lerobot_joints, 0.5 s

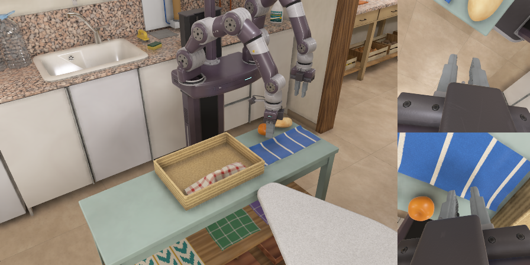R joints -18 35 23 89 0 34 -18, 457 -60 79, -1 -1 -100, 59 -81 0, 22. L joints 5 -1 43 107 0 30 -74, 356 215 138, 0 0 -100, -93 -37 0, 22. Torso joints 752. Base. Camera 1290 -893 844, -72 42 -55, 53 84 -5
{"right_j1.pos": -18.2, "right_j2.pos": 34.8, "right_j3.pos": 22.9, "right_j4.pos": 89.4, "right_j5.pos": -0.5, "right_j6.pos": 33.7, "right_j7.pos": -17.7, "right_grip.pos": 24, "left_j1.pos": 5.2, "left_j2.pos": -1.1, "left_j3.pos": 43.4, "left_j4.pos": 107.4, "left_j5.pos": 0.5, "left_j6.pos": 30.5, "left_j7.pos": -74.1, "left_grip.pos": 24, "t1.pos": 751.8, "forward.pos": 0.0, "left.pos": 0.0, "turn_left.pos": 0.0}

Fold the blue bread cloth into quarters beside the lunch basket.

{"right_j1.pos": -23.6, "right_j2.pos": 40.6, "right_j3.pos": 23.5, "right_j4.pos": 77.4, "right_j5.pos": -0.4, "right_j6.pos": 38.9, "right_j7.pos": 21.7, "right_grip.pos": 24, "left_j1.pos": 18.3, "left_j2.pos": -6.7, "left_j3.pos": 39.3, "left_j4.pos": 117.4, "left_j5.pos": -0.3, "left_j6.pos": 30.7, "left_j7.pos": -69.8, "left_grip.pos": 24, "t1.pos": 756.0, "forward.pos": 0.0, "left.pos": 0.1, "turn_left.pos": 0.0}
